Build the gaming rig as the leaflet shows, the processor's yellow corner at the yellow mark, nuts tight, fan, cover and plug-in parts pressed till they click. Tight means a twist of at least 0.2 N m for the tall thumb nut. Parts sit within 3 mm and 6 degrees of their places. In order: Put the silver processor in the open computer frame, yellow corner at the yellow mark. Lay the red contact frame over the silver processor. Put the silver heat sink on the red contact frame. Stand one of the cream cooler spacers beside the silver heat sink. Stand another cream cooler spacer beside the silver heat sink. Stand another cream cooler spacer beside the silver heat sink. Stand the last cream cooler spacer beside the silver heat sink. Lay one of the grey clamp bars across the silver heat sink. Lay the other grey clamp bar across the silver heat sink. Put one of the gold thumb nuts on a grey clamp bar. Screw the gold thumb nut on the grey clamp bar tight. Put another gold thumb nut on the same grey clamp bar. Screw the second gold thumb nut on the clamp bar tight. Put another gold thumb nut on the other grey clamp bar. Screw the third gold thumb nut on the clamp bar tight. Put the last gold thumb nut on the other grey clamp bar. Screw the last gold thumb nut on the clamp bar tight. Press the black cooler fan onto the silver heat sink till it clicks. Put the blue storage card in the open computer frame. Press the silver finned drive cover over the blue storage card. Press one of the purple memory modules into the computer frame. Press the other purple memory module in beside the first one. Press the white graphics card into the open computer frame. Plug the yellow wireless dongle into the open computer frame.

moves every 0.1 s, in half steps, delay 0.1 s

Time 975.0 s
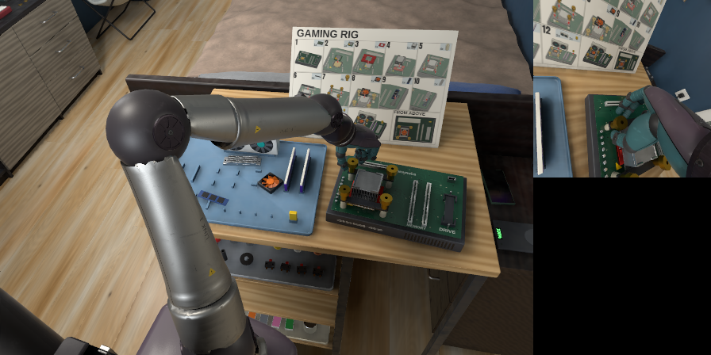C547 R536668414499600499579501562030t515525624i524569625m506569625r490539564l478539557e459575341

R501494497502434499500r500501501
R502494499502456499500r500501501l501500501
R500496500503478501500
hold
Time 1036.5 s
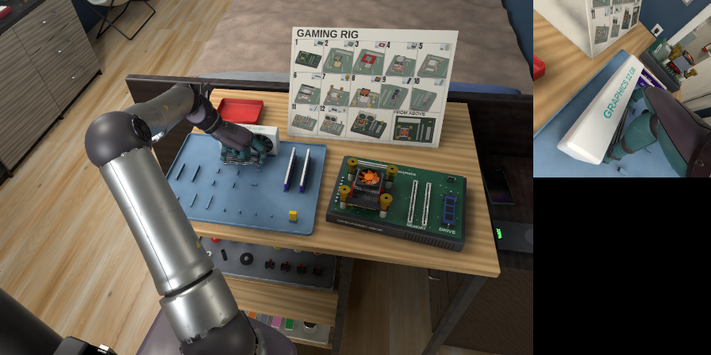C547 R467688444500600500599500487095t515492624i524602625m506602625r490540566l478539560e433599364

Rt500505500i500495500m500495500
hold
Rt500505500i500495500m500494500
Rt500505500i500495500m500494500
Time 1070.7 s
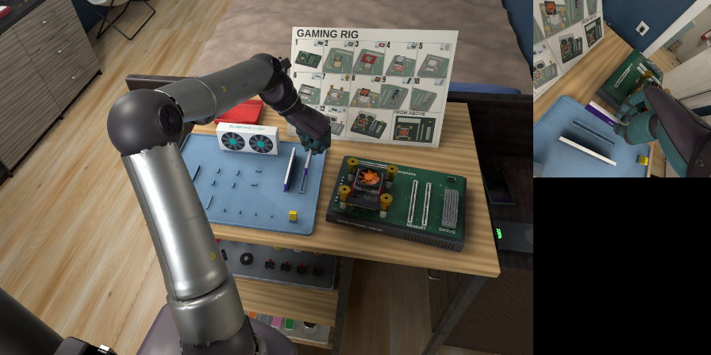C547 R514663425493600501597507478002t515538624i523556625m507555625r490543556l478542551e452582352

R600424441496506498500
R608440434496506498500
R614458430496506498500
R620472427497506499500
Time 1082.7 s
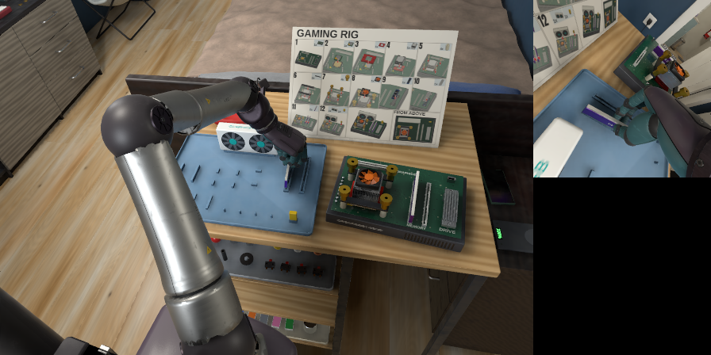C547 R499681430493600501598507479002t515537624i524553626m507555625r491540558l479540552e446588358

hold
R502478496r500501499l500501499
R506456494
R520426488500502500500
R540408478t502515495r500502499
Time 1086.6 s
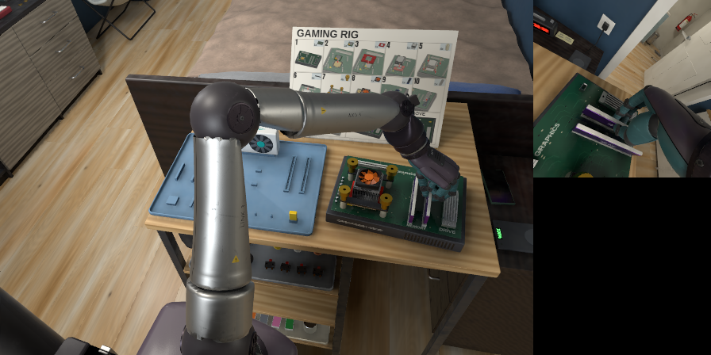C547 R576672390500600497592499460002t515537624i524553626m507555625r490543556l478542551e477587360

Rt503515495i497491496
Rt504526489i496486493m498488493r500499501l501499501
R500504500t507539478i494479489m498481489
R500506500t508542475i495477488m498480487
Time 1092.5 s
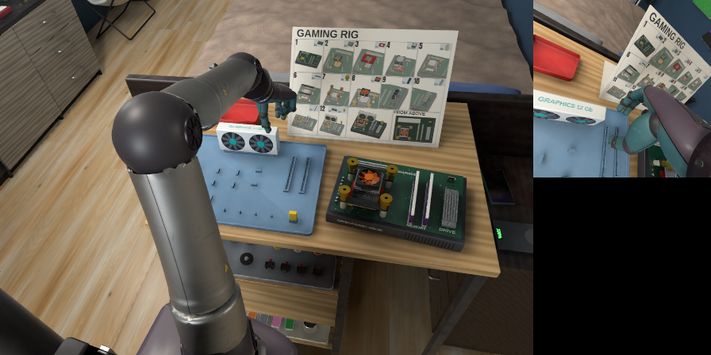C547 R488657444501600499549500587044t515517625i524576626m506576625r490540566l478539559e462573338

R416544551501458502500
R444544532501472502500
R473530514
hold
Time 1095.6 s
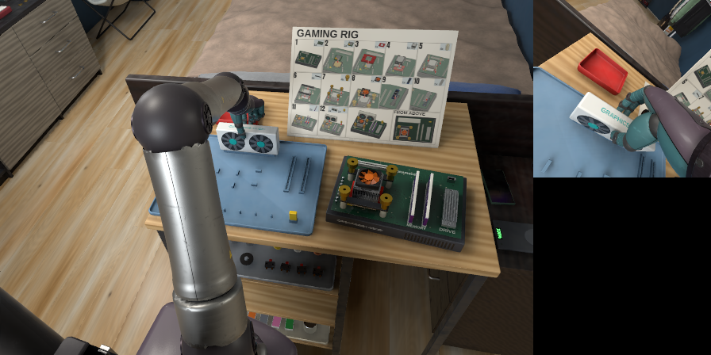C547 R470673455500600500522500598029t515525625i524569626m506570626r490540565l479539559e462579350

R502490499t506545478i497475491m499477490r500500497l500500498
R502484499r500500497l500500498
R502476499l500500498
R501476497t506545477r500500497l501501498
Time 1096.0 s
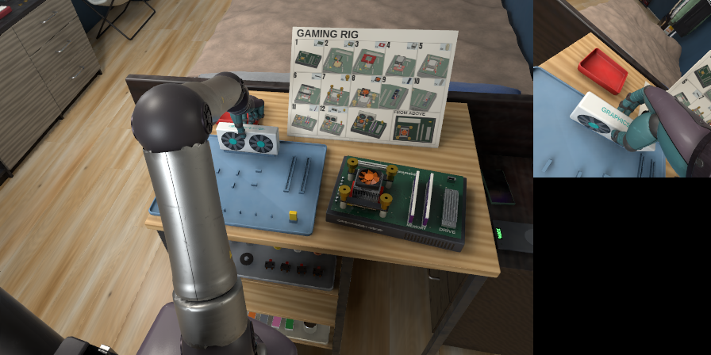C547 R470672455500600499522501598027t515527624i523569625m506569625r490540561l479540556e462579349

R501482497
R501488497r500501497l500501498
hold
hold
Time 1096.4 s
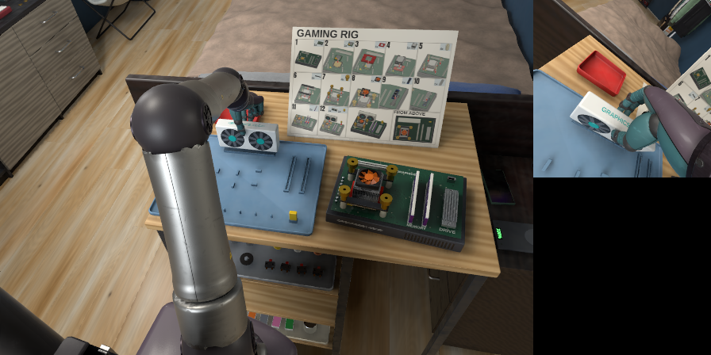C547 R470670455500600500522500598027t515527624i523569625m506569625r490541559l479541553e463578348

Rr500501498l500501498
R503492498
R509476495
R520456490r499502499
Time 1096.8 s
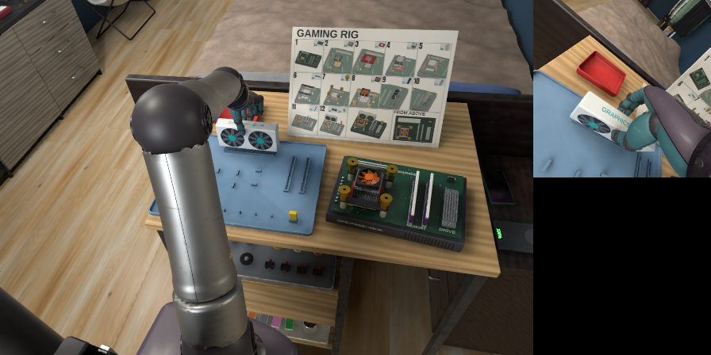C547 R470670455500600500522500598027t515527624i523569625m506569625r490542556l478542551e463578348

R546438479
R576430468500502500500
R603434458500504500500
R618444452500506500500
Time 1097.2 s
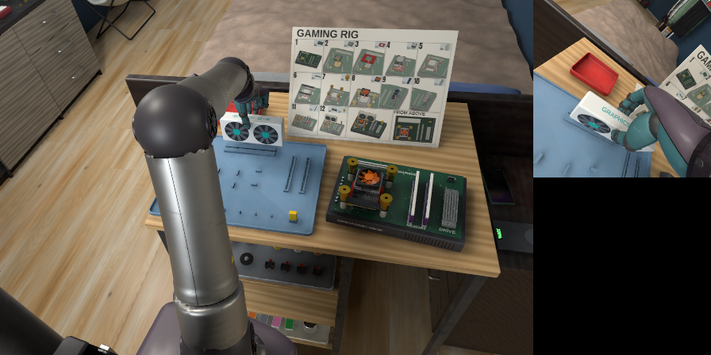C547 R476662453500600500522500597027t515527624i523569625m506569625r490543555l478542551e466576343

R625456447
R628464445499506498500
R630468444499506498500
R633474445
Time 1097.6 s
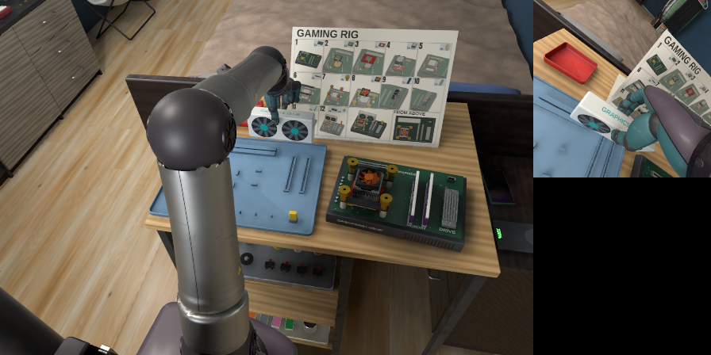C547 R496654445500600500525500597027t515527624i523569625m506569625r490543555l478542551e473573336

R633478445500506500500
R633482445500506500500
R633486445500506500500
R633488445499506498500t505544478
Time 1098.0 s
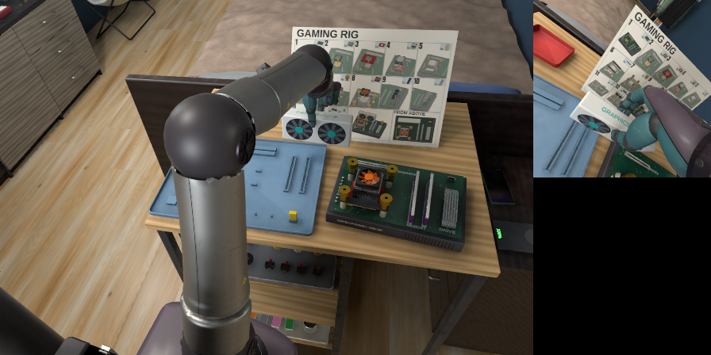C547 R518650436500600499528501596027t515527624i523569625m506569625r490543555l478542551e478572332

R633494445499506498500
R631500446499506498500
R627510446500506500500
R615522451
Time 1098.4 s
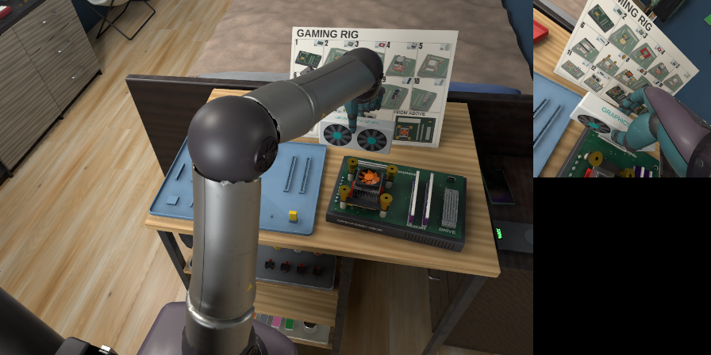C547 R541650427501600499532501595027t515527624i523569625m506569625r490543555l478542551e485573332

R580538465500504500500
R542546481
R512536493
hold
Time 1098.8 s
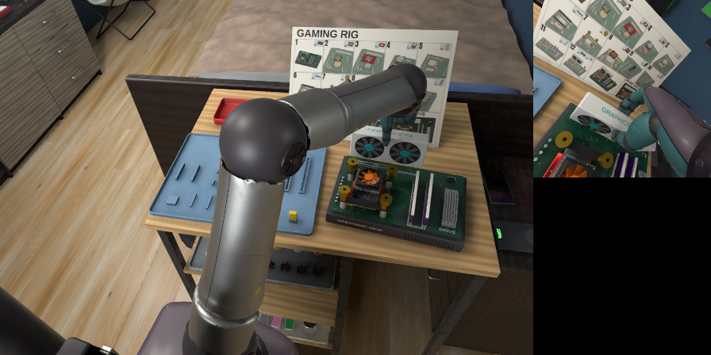C547 R556655421500600499534501594027t514527624i523569625m506569625r490543555l478542551e492575333

hold
hold
hold
hold
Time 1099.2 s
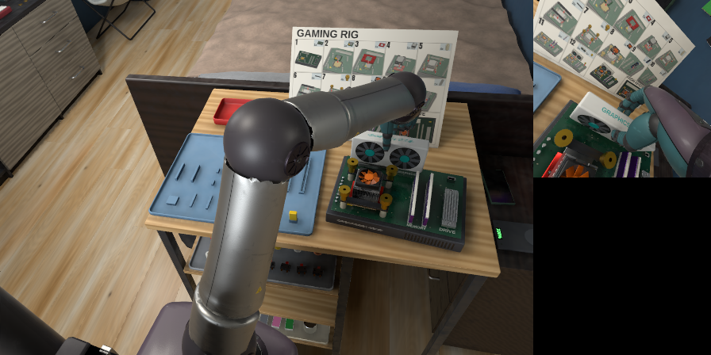C547 R556658421500600499534501594027t514527624i523569625m506569625r490543555l478542551e493576334

hold
R497496499
hold
R496496498
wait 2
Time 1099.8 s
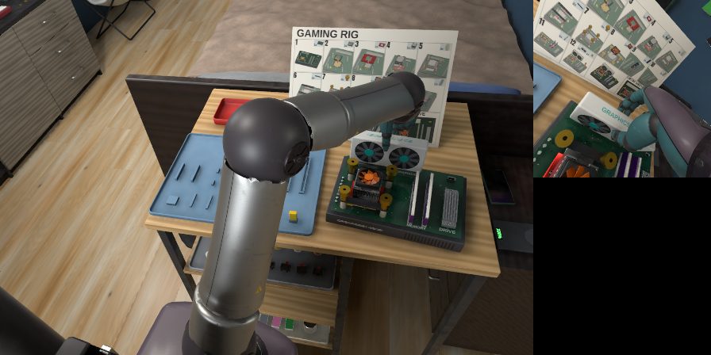C547 R556658421500600499534501594027t514527624i523569625m506569625r490543555l478542551e493576334

R499496498
hold
R500498500
R500500500
R499504498
R499504498
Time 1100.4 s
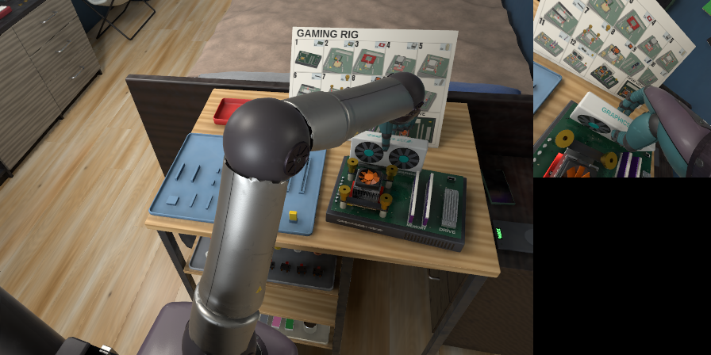C547 R556659421500600499534501594027t514527624i523569625m506569625r490543555l478542551e493576334

R499504498
R499504498
hold
R501500497
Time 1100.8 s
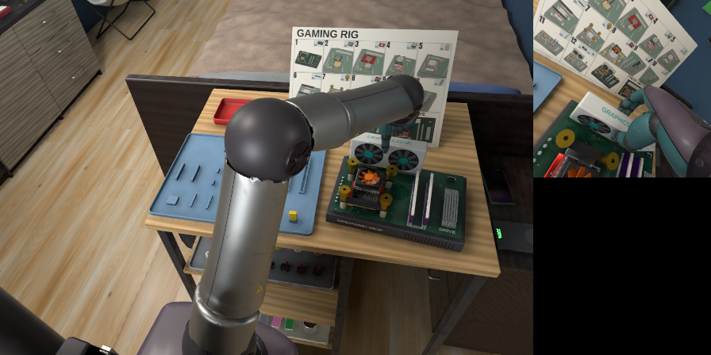C547 R556660421500600498534501594027t514527624i523569625m506569625r490543555l478542551e493576334

R501498497
hold
hold
hold
hold
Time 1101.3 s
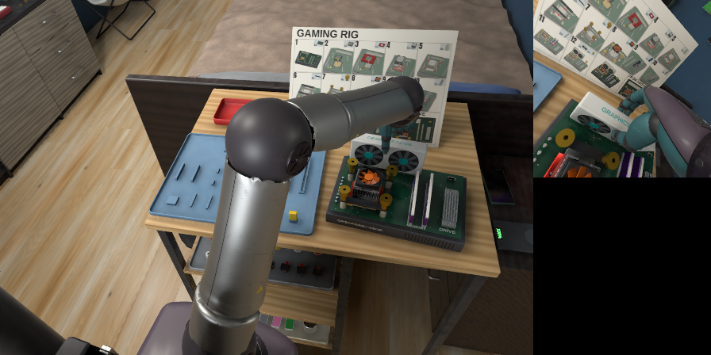C547 R556660421500600499534501594027t514527624i523569625m506569625r490543555l478542551e494576334

hold
R499498498
R499502498
R499506498
R499512498
R499514498
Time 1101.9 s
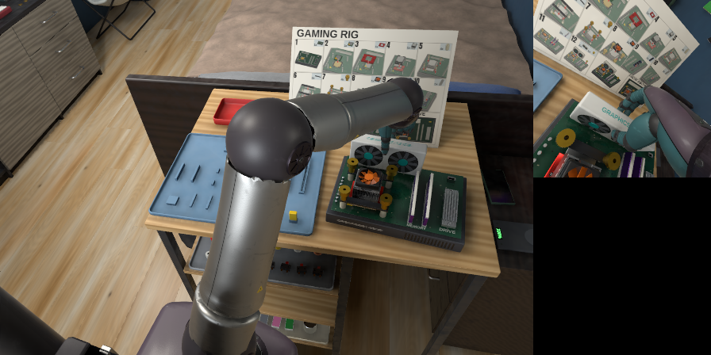C547 R556661421501600499534501594027t514527624i523569625m506569625r490543555l478542551e494576334

R499516498
R499522498
R501522497
hold
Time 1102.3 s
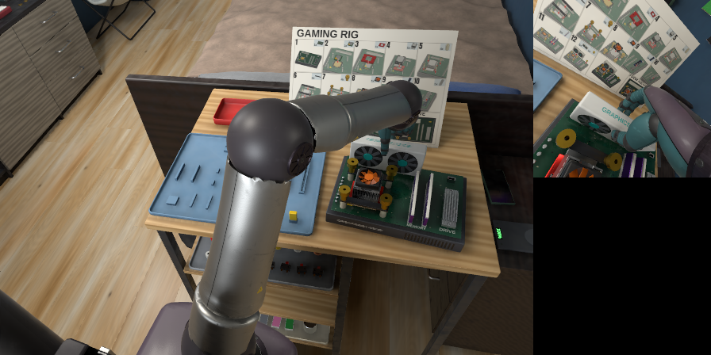C547 R556662421501600499534500594027t514526624i523568625m506569625r490543555l478542551e494576334

R501520497
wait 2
R501512497t503539483i499480494m499481492
R501502497t502534487i499482495m499484494
R501496497t502530489i499484496m499485495
R501490497t501527490i499486496m499486495
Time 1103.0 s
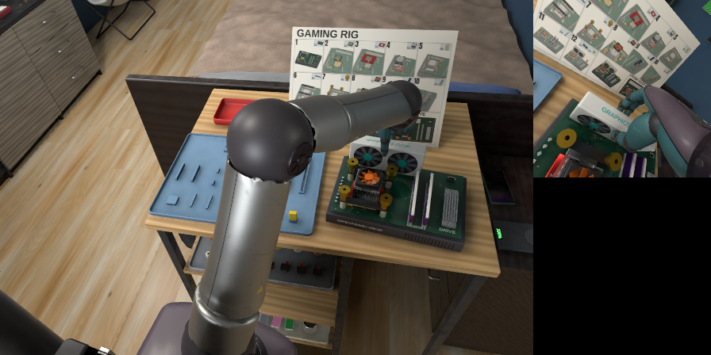C547 R556662421501600499534501594028t514526624i524569626m506569625r490543555l478542551e494576334

R501488497t501526491m500487495
Rt501524492i499487496m500488495
Rt500523493i498488497
Rm499489496
Rt500522493
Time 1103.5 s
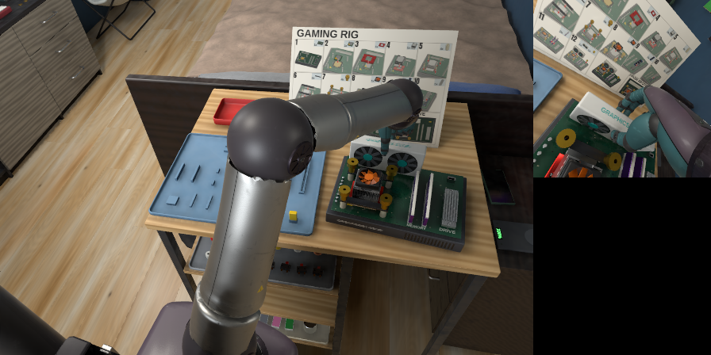C547 R556662421500600498534501594029t515525625i524569626m506569625r490543555l478542551e494576334

hold
R501492497t500511497i500494498m500494498
Rt500500501i501500500m501500500
R499492498501500502500t500498500i500502500m500502500
R498494497t500496500i499504500m500504500
Rt500493499i499506500m500507500r500499502l500499501
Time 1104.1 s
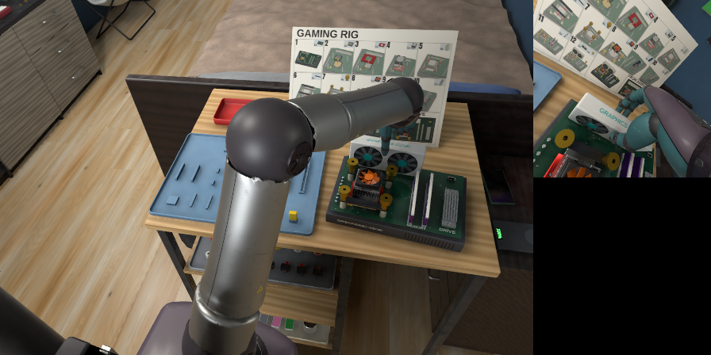C547 R556661421500600499534501594033t515523625i525571626m506571626r490543555l478542551e494576334

Rt500495500r501496504l501497503
Rt500498500i500501500m500501500r500499505l500499504
R499500498r500499503l500499503
R499494498t500501500r500500506l500501504
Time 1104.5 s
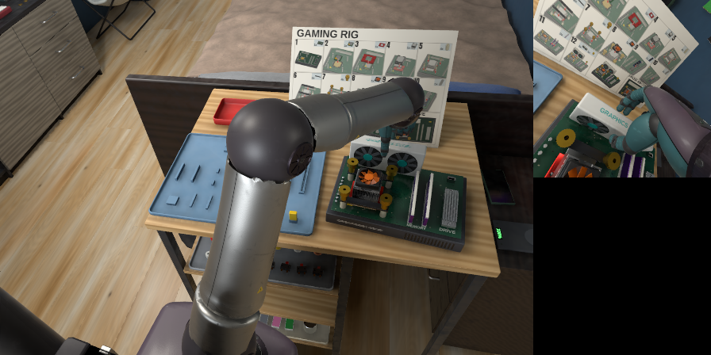C547 R556661421500600499534501594043t515518625i524575626m507576626r490541560l478540554e494576334

R499482498l501499504
R499472498r500500504l501499504
R499468498r500500502
R499474498
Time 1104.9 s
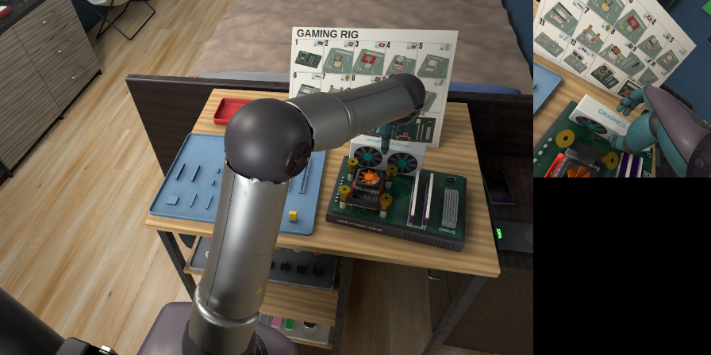C547 R556658421500600499534501594041t515519625i524575626m506575626r490540565l479539559e493576334

hold
hold
hold
R501498497
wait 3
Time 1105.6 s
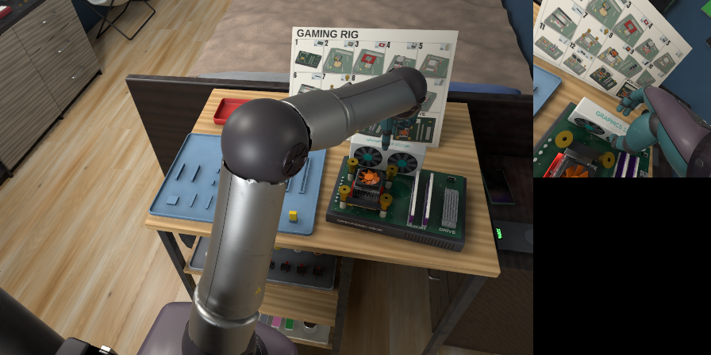C547 R556656421500600499534501594041t515519625i524575626m506575626r490540566l479539559e493575333

Ri499501500m500499499
Rt500493501i498509501m499490495
Rt500482501i495520501m498477479
Rt500474499i495525499m499471461
Rt501476497i494521496m501481457
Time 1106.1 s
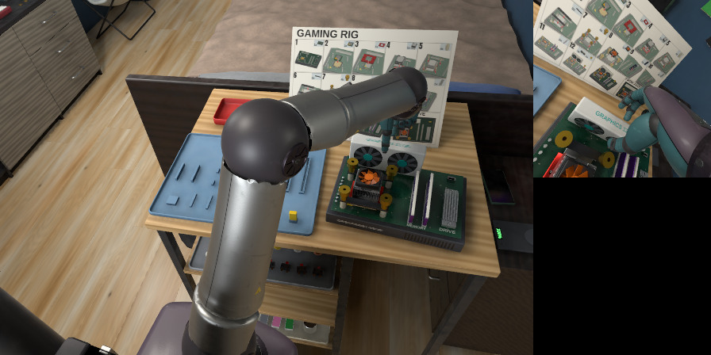C547 R556656421500600499534501594051t515507626i521589627m504557612r490540566l479539559e493575333

Ri496512497m501493473
Rm501499489
Rm500500496
hold
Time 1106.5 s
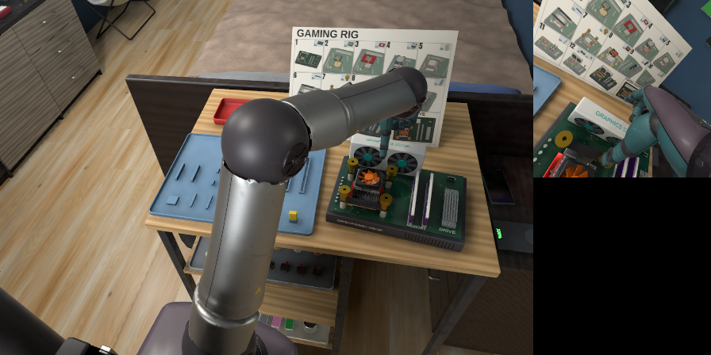C547 R556656421500600499534501594072t516488623i516606624m506544576r490540566l479539559e493575333

R495492496500504500500t499517502i499488502
R486480492500510500500
R469470484502522499500t500515501i500487501
R447468471502536499500t500510500i500489500
R427474460500552500500t500510500i500489500
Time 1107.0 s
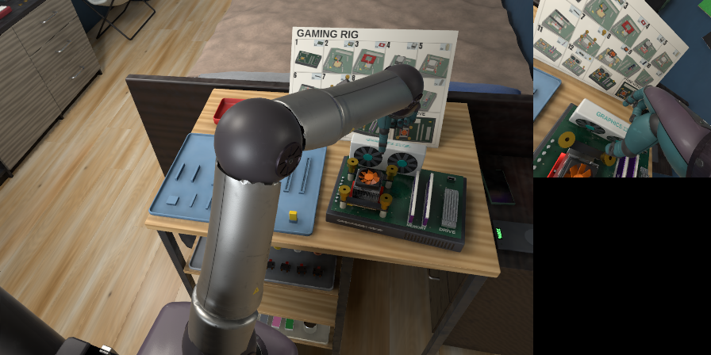C547 R554653420500600499539501592050t515504625i515593626m506544574r490540566l479539559e490574332

R413484453500562500500t500513500i500489500
R406494450500568500500t500511500i500489500
R403502449500570500500t500509500i500489500
R402510447500572500500t500508500i500489500
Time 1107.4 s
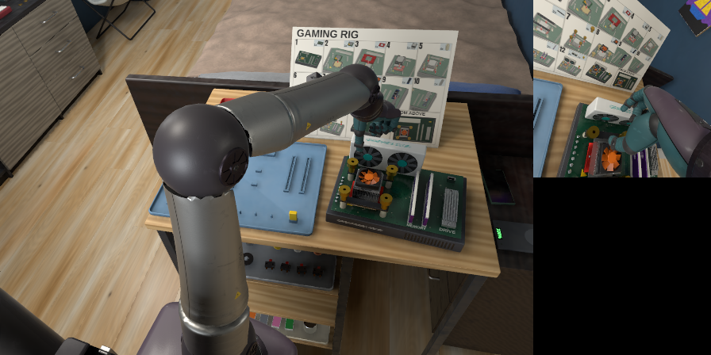C547 R541650413499600500566501575029t515517625i515579626m506544574r490540566l479539559e475569324

R402518447499574498500t501507498i501490498m500500499r500500499
R401524445499574498500t500501500i500496500m501500500r499500500
R401534445499576498500t501509498i501490498r500500499
R400544444499576498500t500499501i499501501m500500501r500500501
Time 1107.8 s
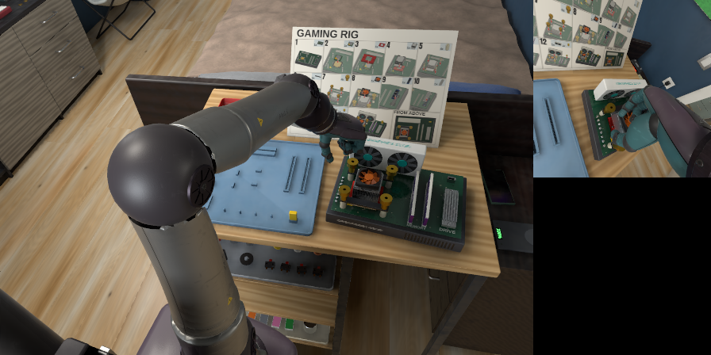C547 R524653404499600500591501541015t515525624i516568625m506544573r490540565l479539559e468568315

R400562444497576499500t500499500
R407578447497570499500
R422592456497558499500t500499500
R440594466498544501500
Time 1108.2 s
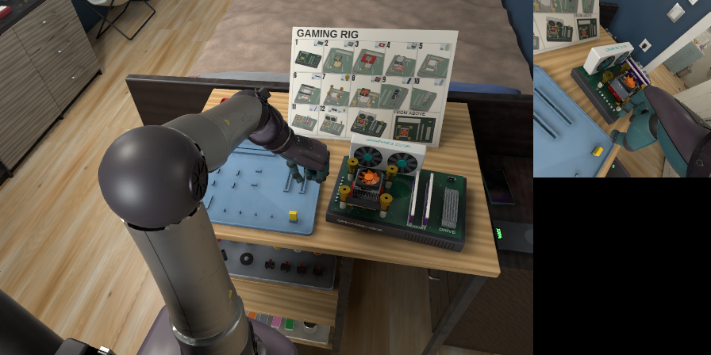C547 R508662396500600501600500499015t515525624i515568626m506544574r490540566l479539559e466568316

R463582478498528501500
R481560488
R494534494
hold
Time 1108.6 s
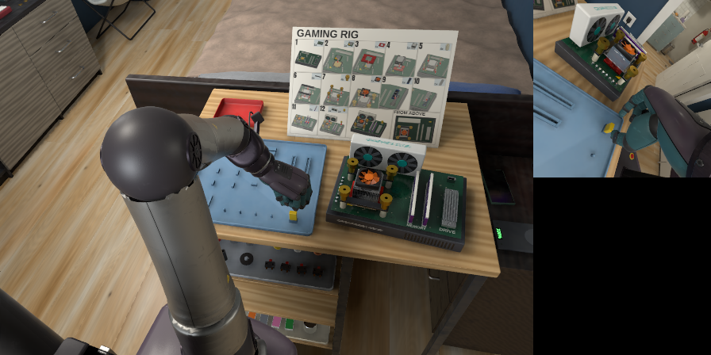C547 R500676392500600500598500479015t515525624i515568626m506544574r490540566l479539559e463570325

R501504497
hold
hold
hold
hold
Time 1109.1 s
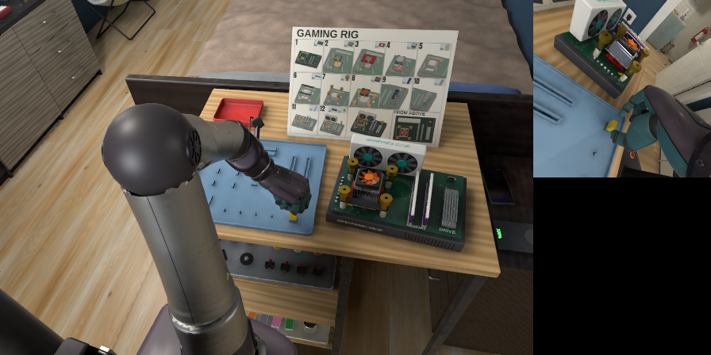C547 R499678391500600500598500479015t515525624i515568626m506544574r490540566l479539559e463570327

R503498498
hold
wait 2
R501514497
R501526497
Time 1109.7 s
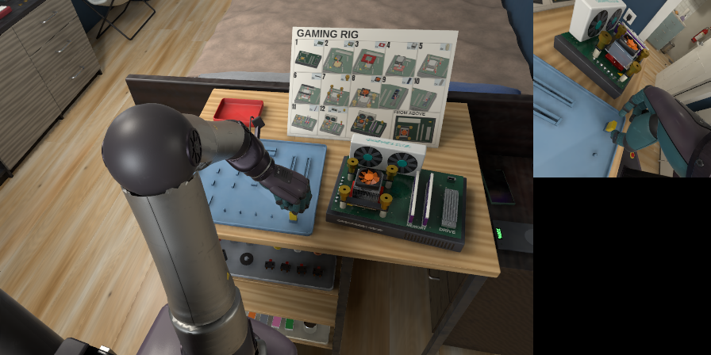C547 R500678391500600500598500479015t515525624i515568626m506544574r490540566l479539559e463570327

R501536497
R501532497
R501522497
hold
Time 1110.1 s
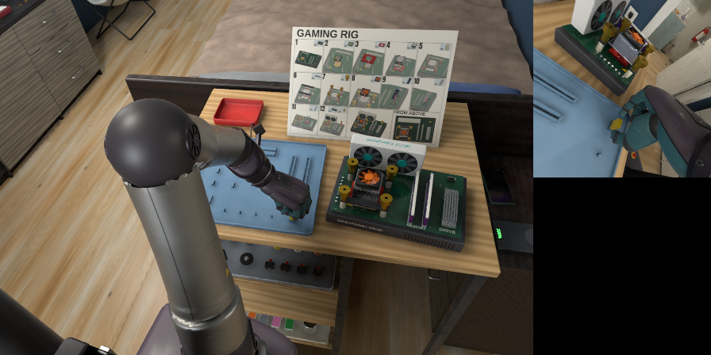C547 R500684391500600500598500479015t515525624i515568626m506544574r490540566l479539559e462571330

hold
hold
Rt500505500i500494500
hold
Ri501493500
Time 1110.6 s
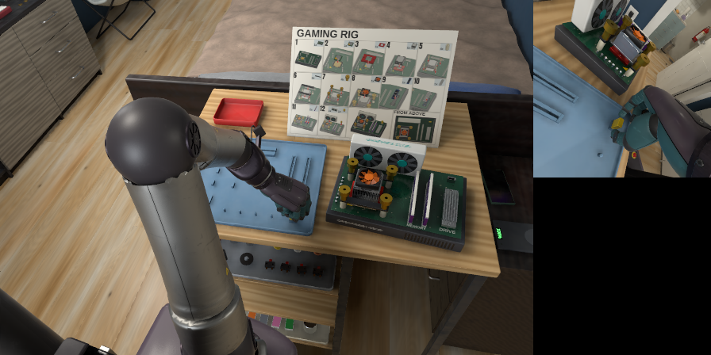C547 R500684391500600500598500479012t515528624i515566626m506544574r490540566l479539559e462571331

Rt500504500i501493500
Ri501493500
Rt500500499i500497499
Rt501511497i502486495m500500498r500500498l500500499
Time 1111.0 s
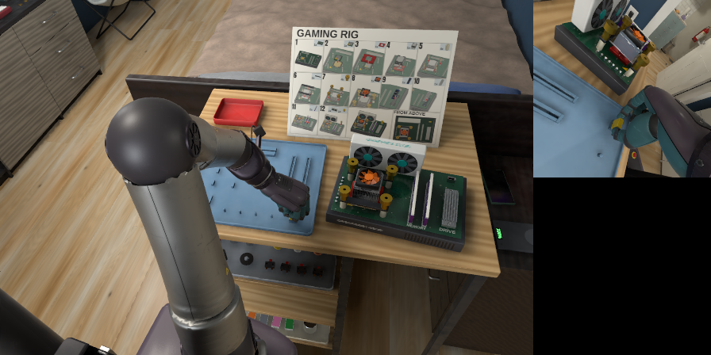C547 R500684391500600500598500479007t515530625i516560627m506544574r490540566l479539559e462571331

Rt502523491i504476489m500500497r500500497l501500497
R501498497t503531487i505471485m500500497
R501494497i505471485m500500497r500500497l501501497
R502488499i504470485m500500497r500500497l501500497
